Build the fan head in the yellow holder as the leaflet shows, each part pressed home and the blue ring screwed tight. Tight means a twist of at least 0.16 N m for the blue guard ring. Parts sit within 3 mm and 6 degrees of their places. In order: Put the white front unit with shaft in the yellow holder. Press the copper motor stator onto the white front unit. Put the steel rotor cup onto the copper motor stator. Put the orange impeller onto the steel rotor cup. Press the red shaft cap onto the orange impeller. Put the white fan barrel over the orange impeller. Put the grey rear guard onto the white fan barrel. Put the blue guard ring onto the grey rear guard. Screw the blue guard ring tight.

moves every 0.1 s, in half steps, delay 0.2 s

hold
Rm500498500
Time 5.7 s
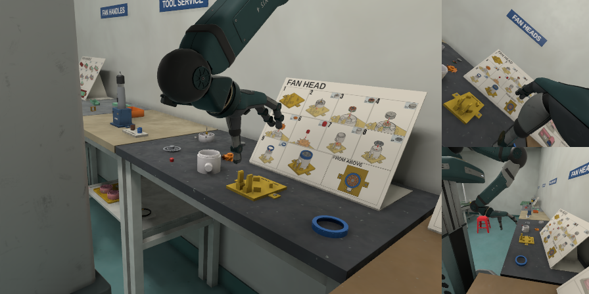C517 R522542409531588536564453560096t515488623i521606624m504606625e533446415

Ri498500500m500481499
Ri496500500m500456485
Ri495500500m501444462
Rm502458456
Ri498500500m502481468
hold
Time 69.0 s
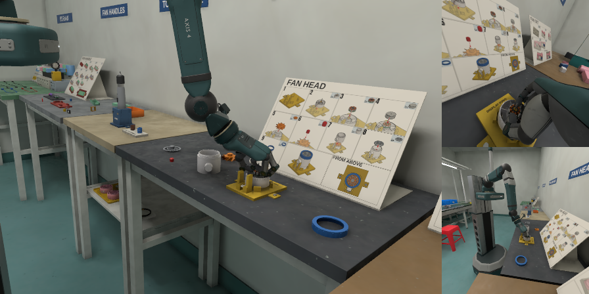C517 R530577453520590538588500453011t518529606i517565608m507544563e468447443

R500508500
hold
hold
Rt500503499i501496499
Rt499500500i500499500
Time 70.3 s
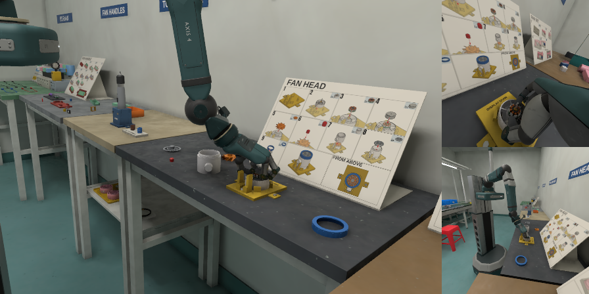C517 R530579453520590538588500453018t517523607i517569608m507544564e468449443

R501496502m500499505
R501490502
R500482500
R499474498
R497462497
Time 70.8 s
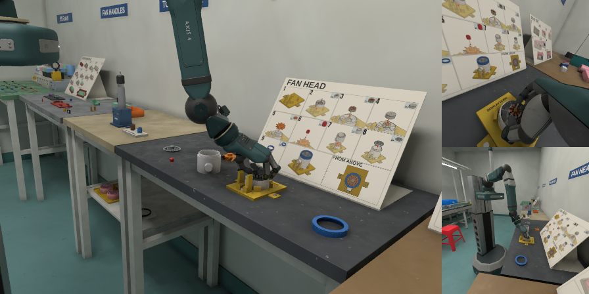C517 R530578453520590538589500453018t517524607i517570608m507543573e468447443

R495452491
R492454486500502500500
R492464484500504500500
R492476486
R495486491
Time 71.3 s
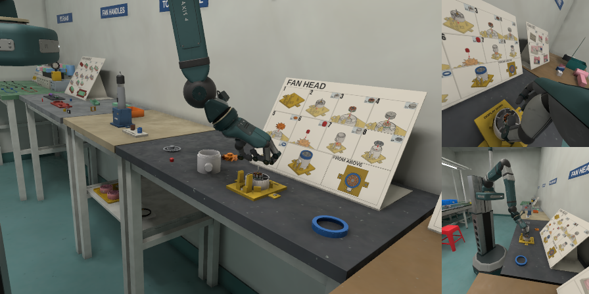C517 R529568451521590537588500453017t517524607i517570608m507543574e465438442

hold
hold
R500500500
hold
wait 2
R495496510t499495500i499505500
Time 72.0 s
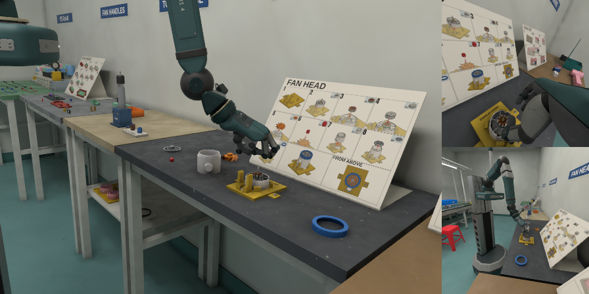C517 R528565449521591537587500452017t517524607i517570608m507543574e464434440

R488490524502496499500
R480480542502494499500
R473474557504490499500i500501500
R464468574504488499500
R458464587506486498500
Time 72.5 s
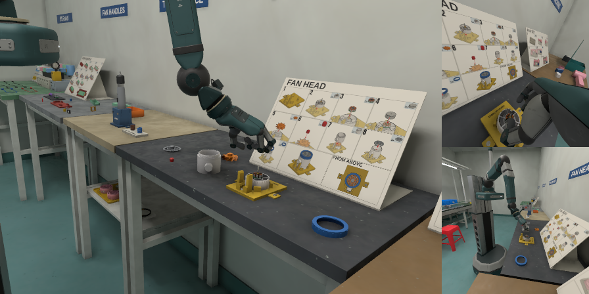C517 R525562455520590539589500454024t517519607i516575608m507543574e463432443

R458466593506484498500
R460472597506484498500
R471484603507484497500
R483498607507484497500
R500512607506484500500
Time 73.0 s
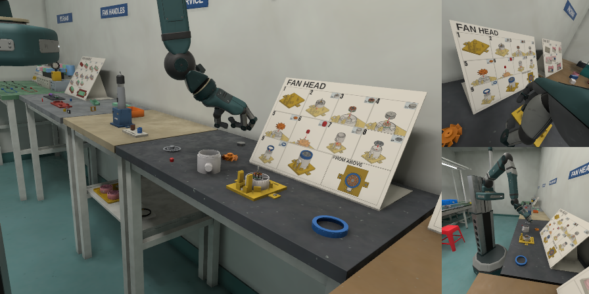C517 R514553478516588545594499467025t517519607i516575608m507543574e457424455

R513524606504484500500
R520534604506486498500
R523538600506488498500
R524542598504488499500
R524542596504488500500
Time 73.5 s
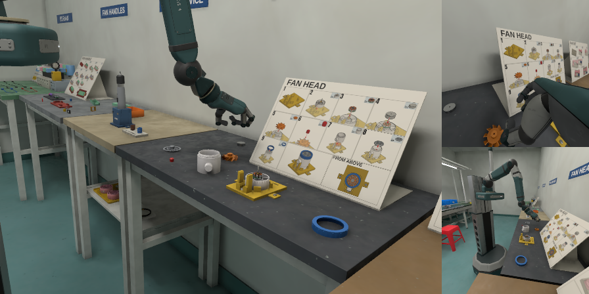C517 R517560509510585552598499481025t517519607i516575608m507543574e457434472

R524542596504490500500
R523544594504490499500
R521544595504490499500
R518542592504492499500
R513536579504492499500
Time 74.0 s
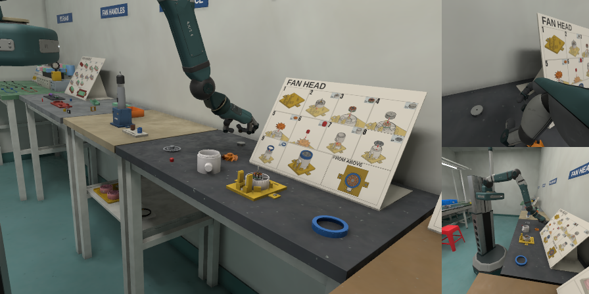C517 R523571535505583555600500491025t517519607i516575608m507543574e457452484

R509528563504494499500
R507518542
R504512526502498499500
R503506514
R502504506
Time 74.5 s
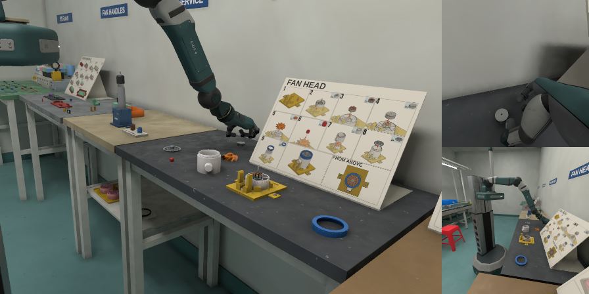C517 R525578550502582557600500496025t517519607i516575608m507543574e455464489

hold
hold
R500500500
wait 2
R501514508500498500500
R500526517
R500532522500498500500
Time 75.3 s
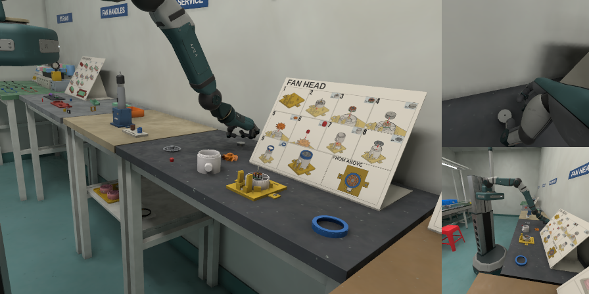C517 R526579551502582557600500497025t517519607i516575608m507543574e454466489

R501530519500498500500
R501526515500498500500
R500518511
R501512508
R501508504
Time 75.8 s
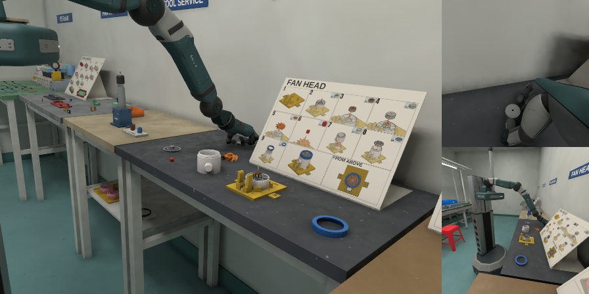C517 R526586556501582557600500499025t517519607i516575608m507543574e453476491

Rm499500501
hold
Rm499501501
Rt499500500m500501501
hold
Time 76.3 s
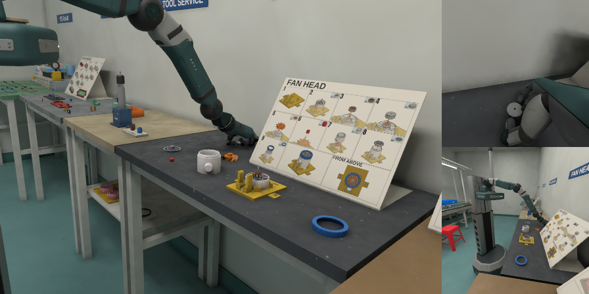C517 R526588557500582557600500499024t517519606i517574607m506543574e452479491

hold
hold
Rt500505500i500496501
hold
Rt500504500i500495500
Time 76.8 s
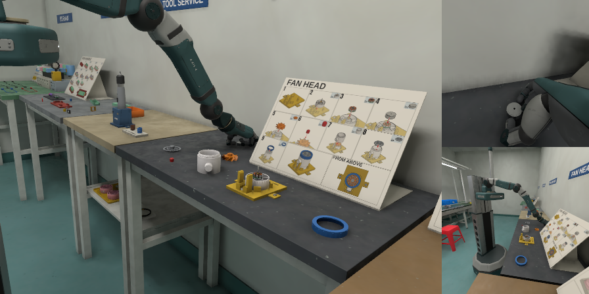C517 R526588557500582557600500499025t517519606i517574607m506544575e452479491

R498504501500500500500i501495500
Rt500502500i501495500
Rt500502500i501495500
Rt500500501i499500500
Rt499500500i500499499m500500499
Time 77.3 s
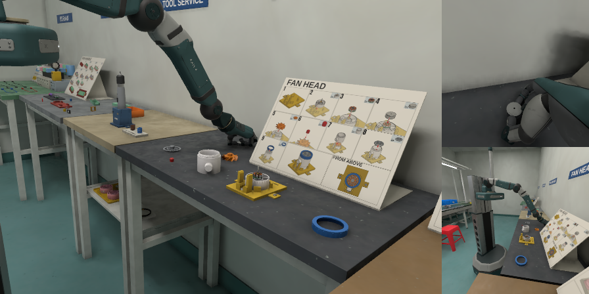C517 R526588557501582558600500499017t517524606i518567608m506544575e452479491

Rt499503499i500497498m500500497
Rt500504499i501495498
Rm500500497
R501502497t500505499i501494499m500500497
Rm500500497
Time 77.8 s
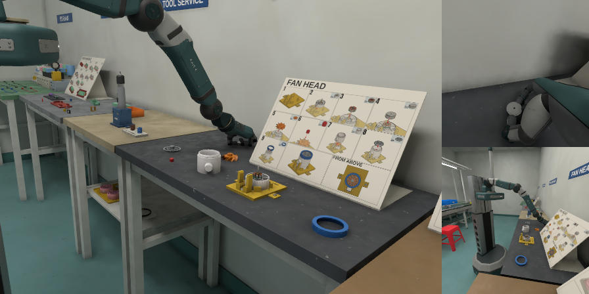C517 R526588557500582558600500499015t518525606i517567607m506544572e452479491

Ri501493498m500500497
Rm500500497
R501502497
R501500497m500500497
R501494497
R501486497m500500497
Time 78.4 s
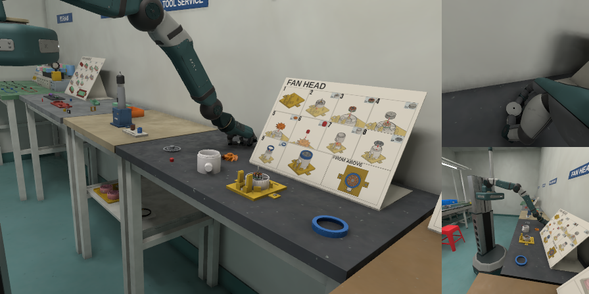C517 R526588557501582558600500499015t518525607i518566608m506544567e452478491

R502476499t499503498i501495498
R498466501t499501499i500497499
R499456503m500500501
R498458501m500500502
R500466500
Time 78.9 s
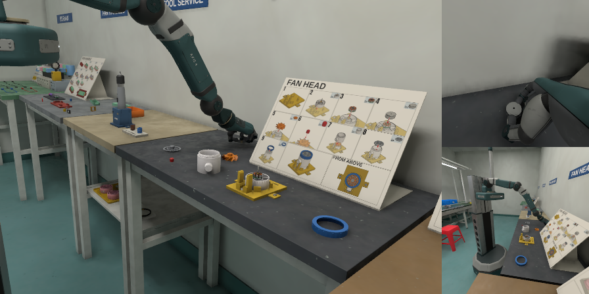C517 R526582557501582558600500499015t517526607i517567608m506544564e453471491

R500476500
R501484502
R500492500
R500496500
R500498500
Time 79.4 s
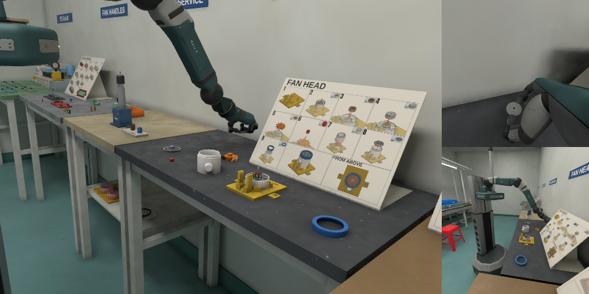C517 R526575557501582558600500499015t517525607i517567608m506544566e453465491

hold
hold
R498498488
R498496471500502500500
R496492450500506500500
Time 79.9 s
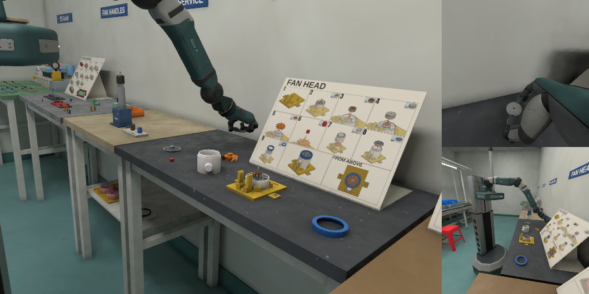C517 R526574557501582557600500499015t517525607i517567608m506544566e453464491

R494492434500508500500
R490488416500510500500
R485486405500512500500t500502499i501496499m500500501
R481486398500514500500i501495498m501500500
R479486399500514500500t500503498m500500499
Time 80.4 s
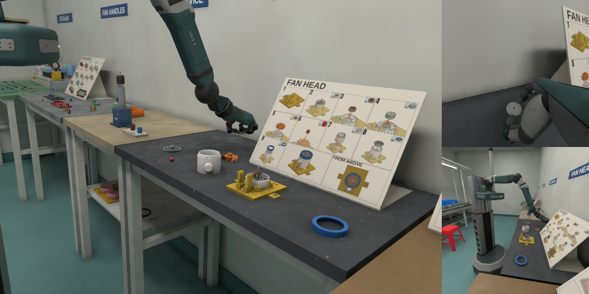C517 R524571537506582557600499491015t517526607i517567608m506544566e456453485

R479486399500514500500t500504498i501494498m500501498
R477486400498514501500m500501498
R474488399499514503500i501493497m500501498
R476488398500516500500t500504498
R481490398500518500500
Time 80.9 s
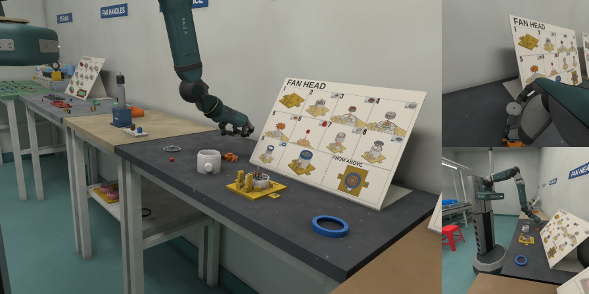C517 R517568510513582556598500478015t517526607i517567608m506545564e459442474

R489490397500518500500
R500494397498520501500
R512496397500520500500
R528500399500522500500
R540502403500522500500i501494498
